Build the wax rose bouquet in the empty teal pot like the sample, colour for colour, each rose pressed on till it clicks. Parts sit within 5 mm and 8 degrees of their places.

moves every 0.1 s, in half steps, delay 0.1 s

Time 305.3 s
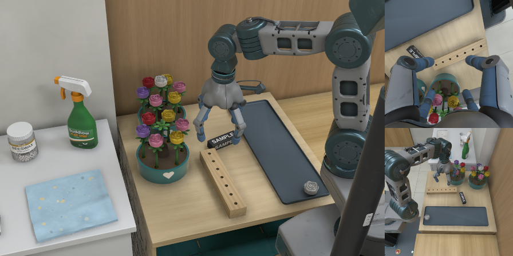C539 R526716519499600501422500437097t500445657i561500658m500561658r439500658e590632491

R602530475498508499500t500512500i488500500m500488500r512500500
R602530475498508499500t500512500i488500500m500488500r512500500
R602532475498508499500t500505500i487500500m500487500r513500500
R602534475499508497500t500505500i488500500m500488500r512500500
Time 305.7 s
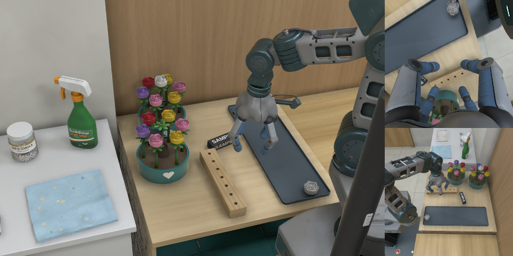C539 R548723514499600500419500442067t500460658i547500658m500547658r453500658e610631486

R601536477499508497500t500504499i495500498m500495498r505500498e582506483
R598540478498508499500t500502500i495500500m500496500r504500500e580502487
R599544476498508499500t500503499i494500498m500494498r506500498e570500483
R594548477498506499500t500500501i498500500m500498500r502500500e558496479
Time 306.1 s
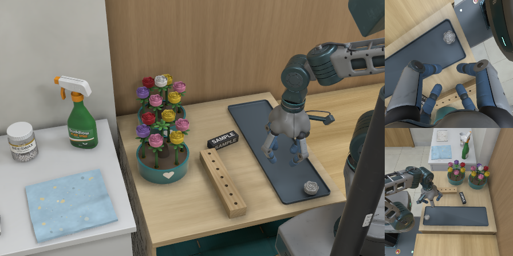C539 R567730509500600501416500446052t500465657i537500657m500537657r463500657e628632482

R584552480500506500500t500504499i496500499m500496499r504500499e539494478
R563550485t500499500i501500501m500501501r499500501e516494484
R536542491e496498492
R514524497
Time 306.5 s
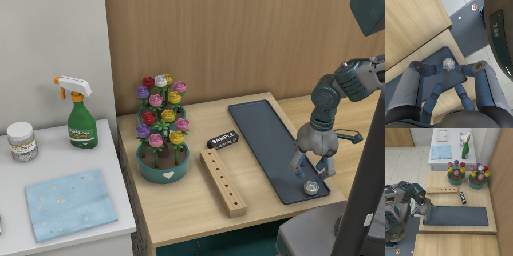C539 R587741505500600500413500450046t500468657i533500657m500533657r467500656e637631478

hold
hold
hold
R499516502500512500500
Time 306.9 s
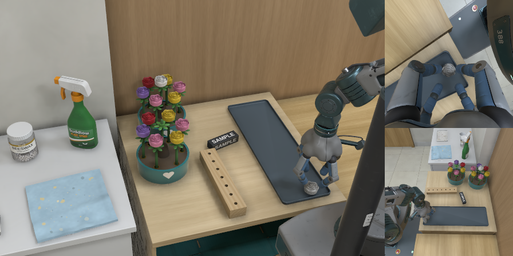C539 R590745504500600500413500450050t500466657i534500657m500534657r466500657e636631478

R497532501500522500500
R497542501498516499500
R500540500e465510512
R502530501e476510503
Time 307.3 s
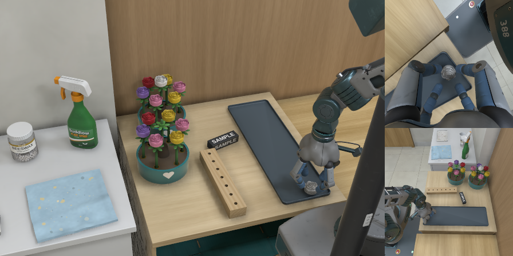C539 R589751504500600500409500459050t500466657i534500657m500534658r466500657e630631481

R501518498502500501500e487508501
hold
R500504500
hold
